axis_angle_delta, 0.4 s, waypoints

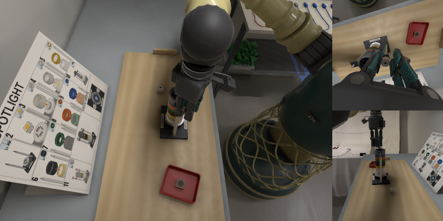R 713 -131 220, 0 1 -100, 82 57 1, 23. Camera 895 86 655, -25 -46 -85, -91 41 5

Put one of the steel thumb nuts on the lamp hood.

position: 0.0 0.0 -0.6; rotation: 0.12 -0.96 -0.27 0.2; gripper: 1.4
